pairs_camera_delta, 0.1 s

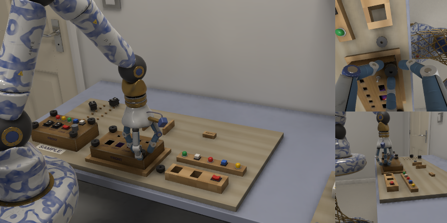R -74 112 1335, 7 90 44, -93 22 -30, 34, tips 0 -25 146, 22 12 147, -22 13 147. Base. Camera 766, -7 -90 -44

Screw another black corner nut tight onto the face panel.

rotation rx=+0.0 ry=+0.1 rz=+0.1 grip=-10 thumb thumb_x=+0 thumb_y=+4 thumb_z=+0 index index_x=-5 index_y=-3 index_z=+0 middle middle_x=+4 middle_y=-3 middle_z=+0 | base forward=+0 left=+0 turn_left=+0.0
